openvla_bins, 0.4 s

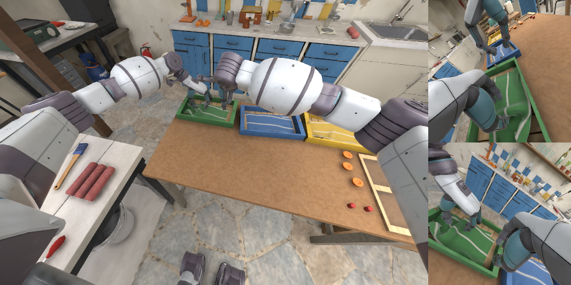R 55 -193 699, 0 58 82, 25 -79 56, 26, tips 21 35 153, 30 81 155, 6 81 155. L -82 -216 822, 0 59 81, -100 1 -1, 44, tips 21 -25 153, 29 -90 155, 6 -90 155. Base. Head 15 54. Camera 595, 0 -58 -81

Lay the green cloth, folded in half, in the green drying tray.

128 128 128 128 128 128 55 128 128 128 128 128 128 128 128 128 128 135 137 128 128 128 95 128 128 128 128 128 128 128 128 128 128 128 128 128 128
